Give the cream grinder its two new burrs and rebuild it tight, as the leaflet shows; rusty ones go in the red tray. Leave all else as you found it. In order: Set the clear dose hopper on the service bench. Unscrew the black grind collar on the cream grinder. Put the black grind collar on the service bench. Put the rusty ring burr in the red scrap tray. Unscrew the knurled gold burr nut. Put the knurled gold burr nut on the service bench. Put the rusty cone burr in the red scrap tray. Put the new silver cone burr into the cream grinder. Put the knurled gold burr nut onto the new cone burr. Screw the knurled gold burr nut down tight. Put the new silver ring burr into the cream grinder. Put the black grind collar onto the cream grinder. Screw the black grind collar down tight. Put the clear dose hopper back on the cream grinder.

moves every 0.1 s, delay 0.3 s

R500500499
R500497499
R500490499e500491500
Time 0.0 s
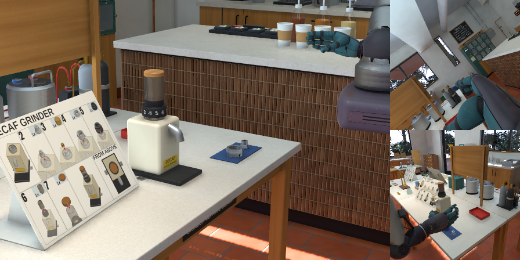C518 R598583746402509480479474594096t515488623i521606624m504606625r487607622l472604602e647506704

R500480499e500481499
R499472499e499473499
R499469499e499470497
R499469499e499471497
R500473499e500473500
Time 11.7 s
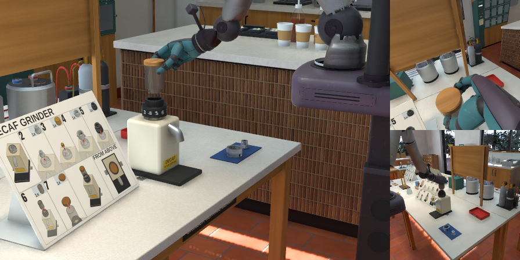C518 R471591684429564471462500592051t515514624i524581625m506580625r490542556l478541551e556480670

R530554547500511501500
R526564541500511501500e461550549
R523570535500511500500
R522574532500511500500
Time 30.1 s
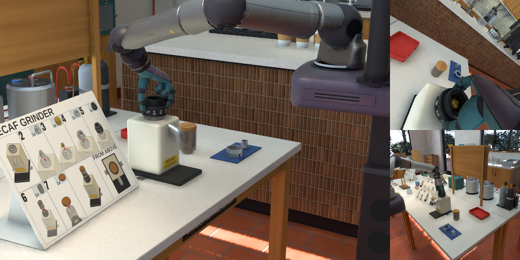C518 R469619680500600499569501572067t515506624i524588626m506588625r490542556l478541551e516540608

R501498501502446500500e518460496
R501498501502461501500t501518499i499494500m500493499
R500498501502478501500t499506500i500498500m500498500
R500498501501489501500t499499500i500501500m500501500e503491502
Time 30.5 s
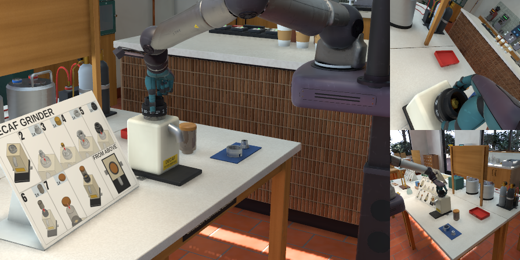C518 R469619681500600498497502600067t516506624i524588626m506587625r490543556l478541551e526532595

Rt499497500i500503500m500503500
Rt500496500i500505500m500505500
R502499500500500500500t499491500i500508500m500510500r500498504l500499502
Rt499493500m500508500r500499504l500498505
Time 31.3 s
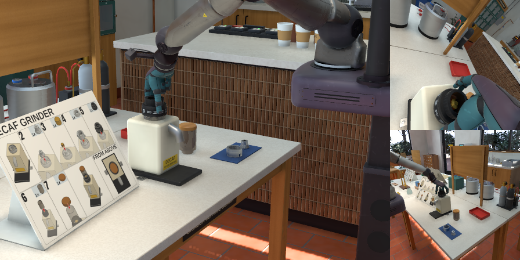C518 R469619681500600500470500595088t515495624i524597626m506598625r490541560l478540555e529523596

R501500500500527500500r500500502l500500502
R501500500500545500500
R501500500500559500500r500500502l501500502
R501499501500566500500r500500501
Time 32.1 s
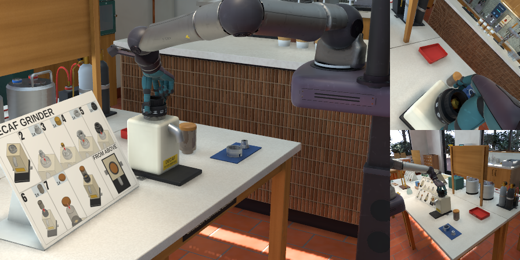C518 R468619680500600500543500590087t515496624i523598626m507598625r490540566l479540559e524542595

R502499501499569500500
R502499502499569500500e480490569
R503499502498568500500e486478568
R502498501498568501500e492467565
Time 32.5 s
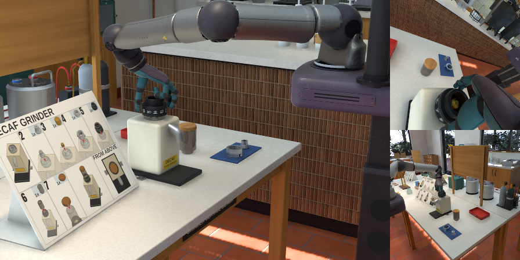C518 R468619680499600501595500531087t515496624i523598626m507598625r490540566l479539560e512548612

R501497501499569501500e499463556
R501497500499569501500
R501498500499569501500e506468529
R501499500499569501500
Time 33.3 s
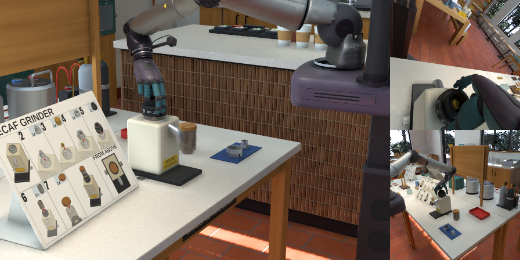C518 R469619681501600501526501404087t515496624i523598626m507598625r490540566l479539560e508532645

R502499501500569501500e515472472
R502499501500568501500
R502499501501568501500
R502499501501568501500e522480454
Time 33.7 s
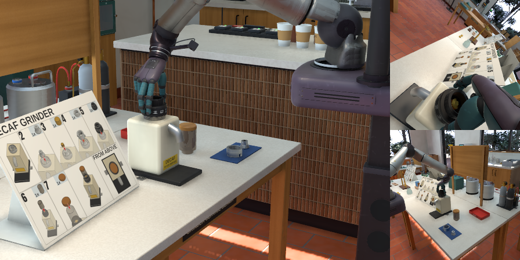C518 R468619681501600500448500415087t515496624i523598626m507598625r490540566l479539560e513521642

R503499501501561501500
R503498501501547501500
R502498501501530500500t500512500i500489500m500488500
R501499501501516500500
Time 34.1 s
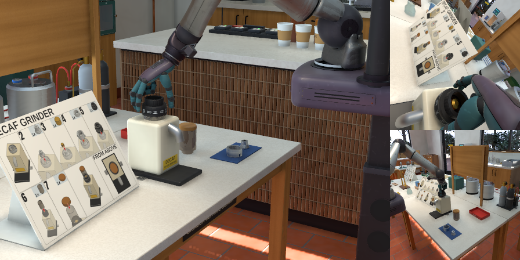C518 R468619681500600499402500479087t515496624i523598626m507598625r490540566l479539560e519512629

Rt500510500i500490500m500489500
Rt500499500i500501500m500499500
Rt501508501i500498501m499497500r500500498l500500498
Rt501517500i499494500m499493499r500500497l501500497
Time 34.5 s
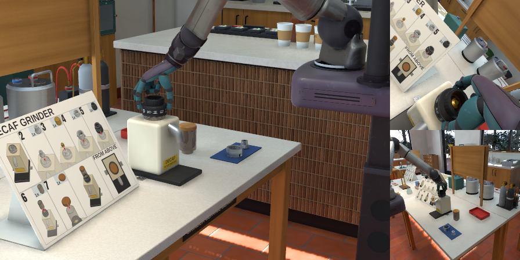C518 R469619681500600500401500514070t515505625i524589626m507589625r490540566l479539560e523509621

Rt501521499i499490500m499490499
Rm500489499r500500497l501501497
Rt501521499i499489500m500487499r500500497
Rl500500498
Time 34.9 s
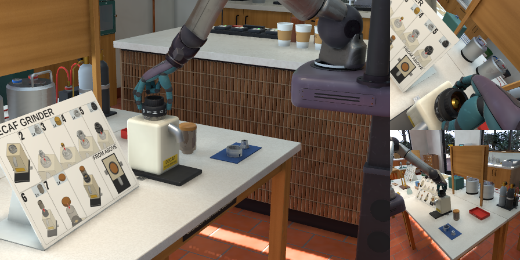C518 R469619681500600500401500515068t515506625i524589626m506589625r490540564l479539558e524509620

R501499501500499500500t501521498r500500497l500500498
hold
R502499500500497500500m500488498r500501497l500501498
R502499500500492500500e496504503
R502498500500483500500
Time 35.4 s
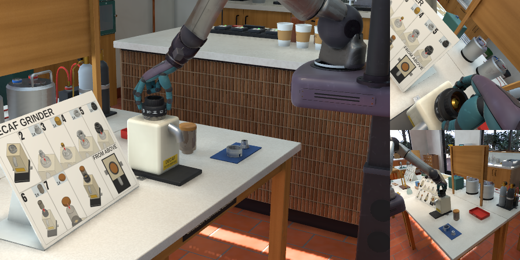C518 R469619681500600500401500515068t515506625i523589626m506588625r491540560l479539555e524509620

R501499500500465500500r499501498l500501498
R501499500499449500500e481513536
R501499501499437500500
R502499501499433500500
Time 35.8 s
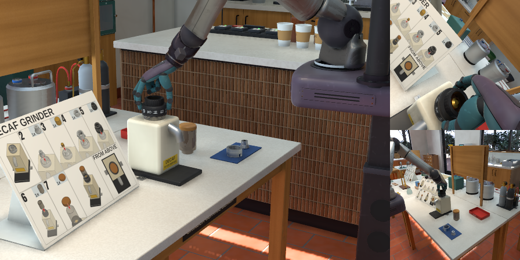C518 R469619681500600501400500506068t515506625i523589626m506588625r491541558l479540553e523510621

R502499501499432499500
R502499501499432499500e482530534
R503499501499432499500t499522498i500490500m500490499r500501500
R503499501499432499500
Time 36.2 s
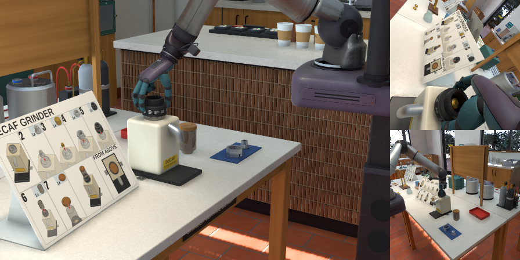C518 R468619681500600501418500443068t516506625i523588626m506588625r490542556l478541551e516515634

R502499501499432499500
R502499501499432499500
R502499501500432499500
R502499500500432499500
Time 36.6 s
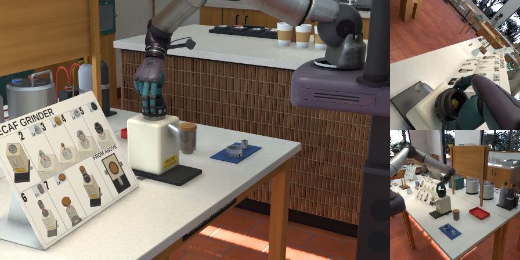C518 R468619681500600501485501401067t514506625i523588626m506588625r490542556l478541551e511524644

R502499500500432499500t503521499m501489499
R502499500500432499500
R502499501500432500500
R501499501500432500500
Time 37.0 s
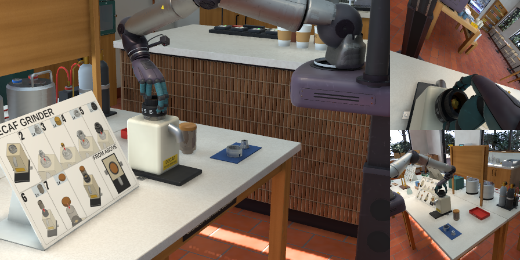C518 R469619681500600500561500421068t513506624i524588626m506588625r490543556l478541551e508534645

R501499501500432499500e512499445
R501499501500432499500e518506433
R501499501501432499500e524518423
R501499501501431499500t503523499i499491500e531522421
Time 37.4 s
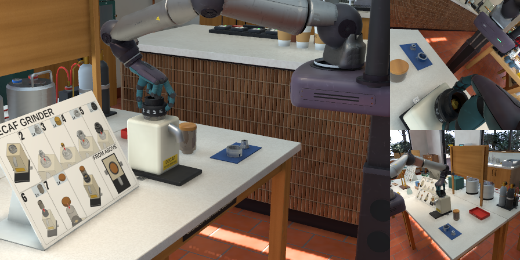C518 R469619681499600500599501489068t514505625i524588626m507588625r490543556l478541551e508536632

R501498501501431500500
R501498501501431500500e535491447
R501499500501432500500e533479461
R501499500501434500500e528467477
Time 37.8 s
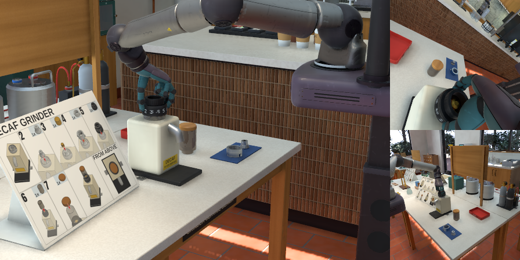C518 R469619681500600499576501565068t514505625i524588626m507588625r490543556l478541551e516540609

R501498501501446500500
R501498501502461500500t501517499i499493500m500492499
R501498501502477500500t500506500i500498500m500497500
R501498501501489501500t499499500i500501500m500501500
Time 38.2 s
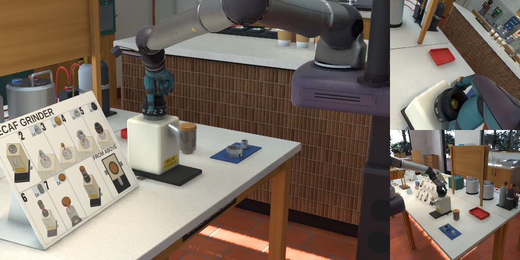C518 R469619681500600499506501600068t515505625i523588626m507588625r490543556l478541551e527534594

R501498500500496501500t499497500i500503500m500503500
Rt499496500i500505500m500505500
Rt500492500i500508500m500510500r500500503l500500503
Rt500494500m500507500r500499504l500499503
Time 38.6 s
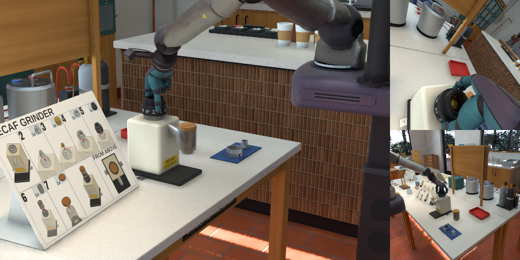C518 R469618681501600500470500596070t515504625i523589626m506588625r490543556l478541551e529523596

R502500501r500498507l501498506
Rl500499504
R502500501500504500500r500501503l500500503
R501499501500512500500r500500502l500500502
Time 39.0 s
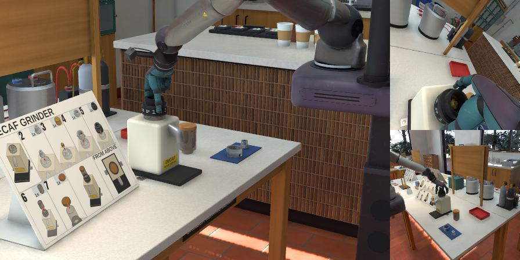C518 R469618681500600500470500595086t515496625i523597626m506597626r490542559l478541553e529522596

R501499500500527500500r500500502l501499502
R500499500500545500500l501500501
R501500500500559500500r500499501l501500501
R501500501500566500500l500500501
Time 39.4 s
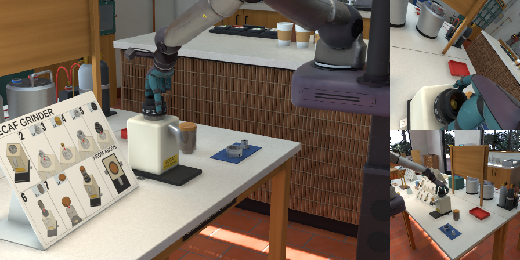C518 R469618681500600500474500597087t515495625i523598626m506598625r490541564l478540558e529525595

R502500502500568500500
R503499502500569500500
R503499501500569500500
R502499501500569500500
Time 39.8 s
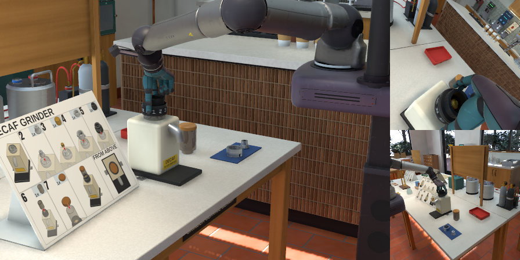C518 R468618680500600500534501594087t515495625i523598626m506598625r490540566l479539559e524542595

R502499501499569500500
R502499502499569500500e479492569
R503499502498569500500e486476570
R502498501498568501500e492466566
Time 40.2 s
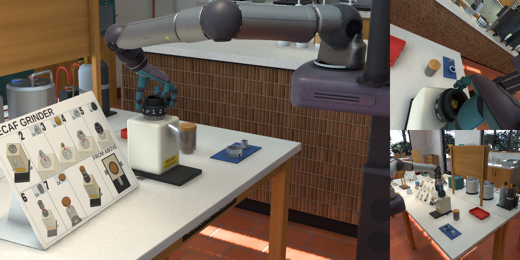C518 R468619680499600501591500540087t515495625i523598626m506598625r490540566l479539560e513548612

R501497501499568501500e499462558
R501497500499569501500
R501498500499569501500
R501498500499569502500
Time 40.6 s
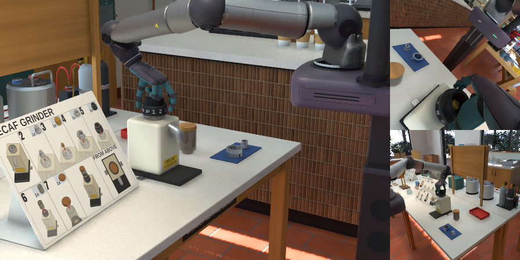C518 R469619681500600501592500462087t515495625i523598626m506598625r490540566l479539560e507542635

R501498500499569502500
R501498500500569501500
R501499500500569501500
R501499500500569501500
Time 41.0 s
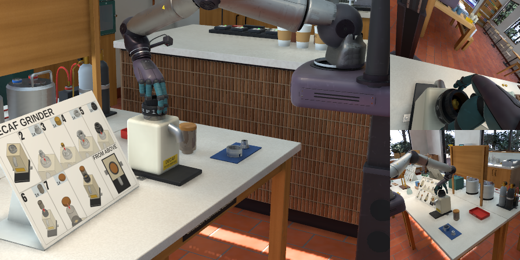C518 R469619681501600501536501407087t515495625i523598626m506598625r490540566l479539560e508532645

R502499501500569501500
R502498501500568501500
R502498501501568501500e520476459
R502499501501568501500
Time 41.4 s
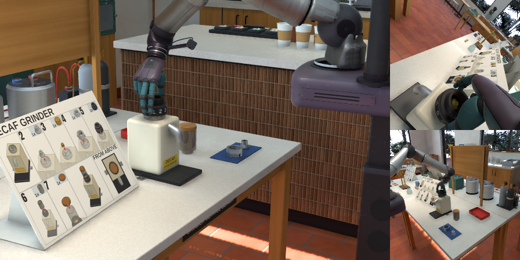C518 R468619680501600500457501410087t515495625i523598626m506598625r490540566l479539560e512521641

R503499501501561501500e520487455
R503499501501547501500
R502498501501530501500t500511500i500489500m500488500
R501499501501516500500
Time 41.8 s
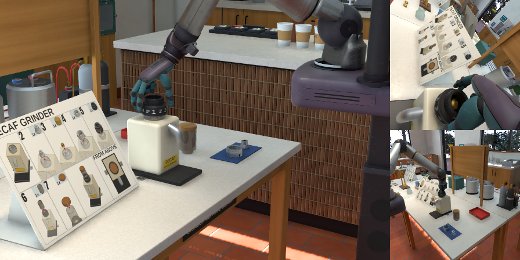C518 R468618681501600500405500469087t515495625i523598626m506598625r490540566l479539560e519512629

Rt500510500i500490500m500489500
Rt500498500i500502500m500500499
Rt501506500i500499500m500497499r500501499l500500498
Rt501515500i499494500m500493499r500500497l501500497
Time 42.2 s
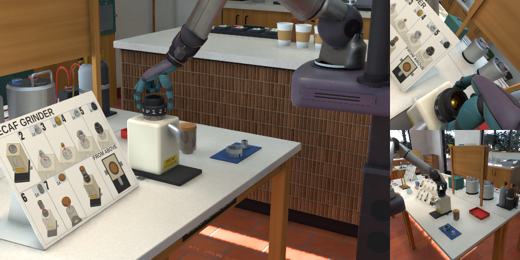C518 R469618681500600500401500513071t515504625i524590626m506590626r490540566l479539560e523509620

Rt501520500i499491500m500490499
Rt501518500m499489499r500500497l501501497
Rt501520499i499488500m499486499r500500497
Rt501520498r500500497l500500498
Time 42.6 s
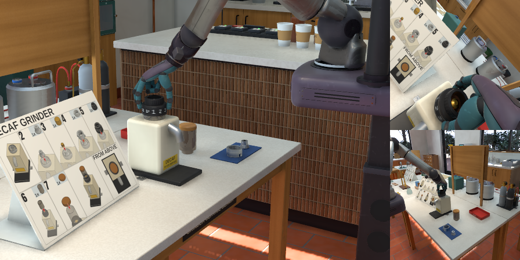C518 R469618681500600500401500515069t515506625i524590626m507589625r490540565l479539558e524509619

R501499501500498500500r500500497l500500498
R502499501500492500500l500500498
R502499501500482500500r500501497l500501498
R502499500500464500500e487509524
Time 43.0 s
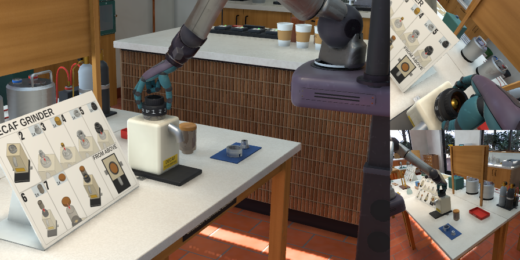C518 R469618681500600500401500515067t515506625i524589626m506588625r490540561l479540555e524509619

R502499500499448500500
R502499500499437500500t499521498m501488498r500501499l500501499
R502499501499433500500e478522543
R502499501499432499500
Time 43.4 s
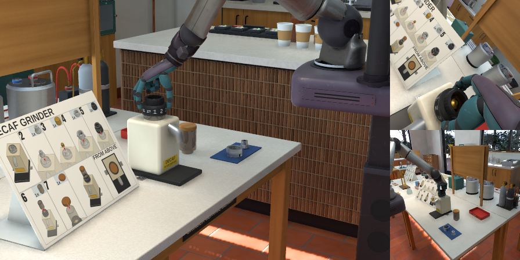C518 R469618681500600501400500496067t516506625i523588626m505588625r490541558l479541552e522510623

R502499501499431499500r499501499
R503499501499431499500
R503499501499432499500
R502499501500432499500
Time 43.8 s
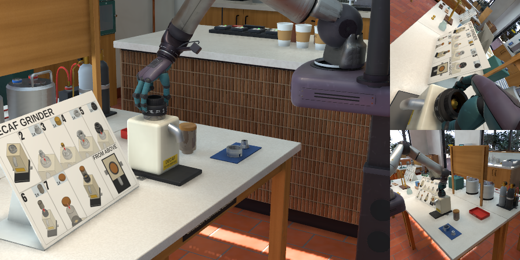C518 R468618681500600501431500428067t515505625i524588626m506587625r490542557l478542552e515517637

R502499501500432499500
R502499501500432499500
R502499501500432499500
R501499501500432499500
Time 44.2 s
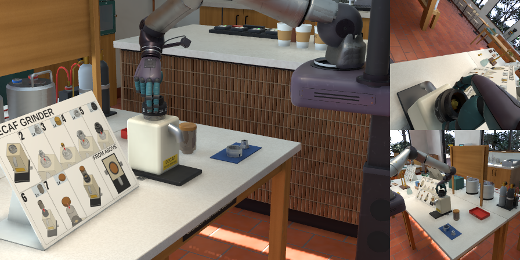C518 R469618681500600500505500400067t514505624i524588626m506587625r490542556l478542551e510526645

R501499501500432499500
R501499501500432499500
R501499501500432500500
R501499501500432500500t503522499i499491500r500501499l500500499e512500443
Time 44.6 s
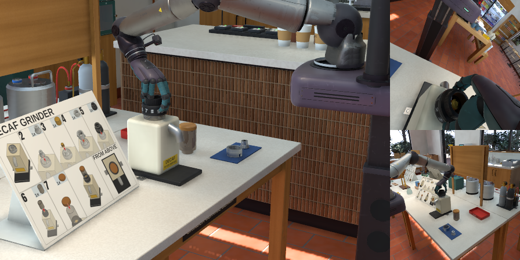C518 R469618681500600500576500435067t513505624i523587626m506587625r490542556l478542551e508535643

R501499500500432499500e518508431
R501499500500432499500e525516423
R501499500501432499500e530518424
R501499501501431500500e535508432
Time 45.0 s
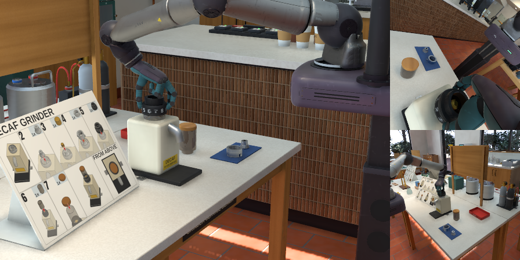C518 R469618681499600500600501510067t513505624i523587626m506587625r490542556l478542551e509536628

R501498501501431500500
R501499500500432500500e533479461
R501499500501435500500e527469477
R502498500501447500500
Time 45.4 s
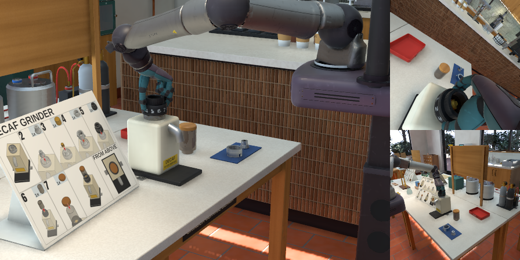C518 R469618681500600499562501579067t515505624i523587626m506587625r490543555l478542550e519540603

R502498500501461501500
R502496500501478501500
R502495501
R501496500500497501500
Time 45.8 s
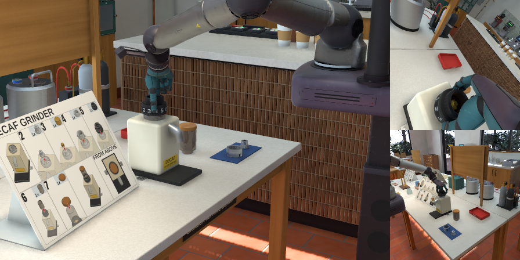C518 R469618681501600500490501600067t515505624i523587626m506587625r490543555l478542550e528530594

R501497500
hold
hold
R502495500
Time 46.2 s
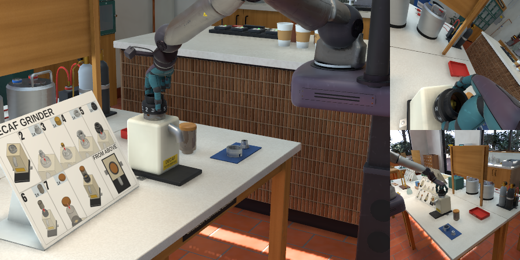C518 R469617681500600501471500596067t515505625i523588626m506587625r490543555l478542550e530523596

R502489500
R501479500
R501472500500501500500t500522499
R502469496500507500500
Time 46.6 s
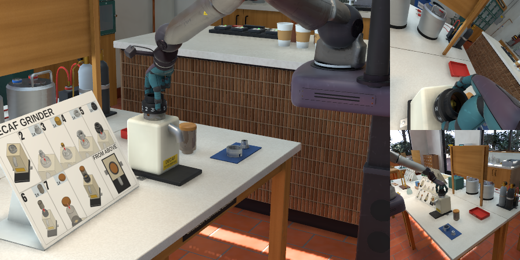C518 R469617681500600500471500596067t515505625i523588626m506587625r490543555l478542550e530522596

R503473490500516500500
R503480480500531500500
R504489472500544500500
R505495465500554500500
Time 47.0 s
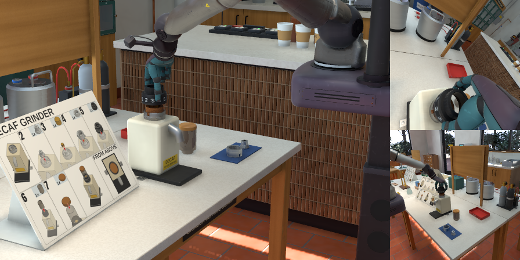C518 R469609680500600500473500596067t515505625i523588626m506587625r490543555l478542550e533519595

R506499462500559500500
R507501462500561500500
R507503462500562500500
R507506463500562499500
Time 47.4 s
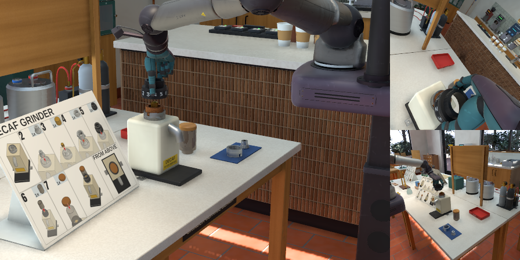C518 R470604672499600500517500599067t515505625i523587626m506587625r490543555l478542550e533531588

R507510464499561499500
R506515466499561500500e475498534
R506519469498561500500e478485538
R505523473498561500500e480473544
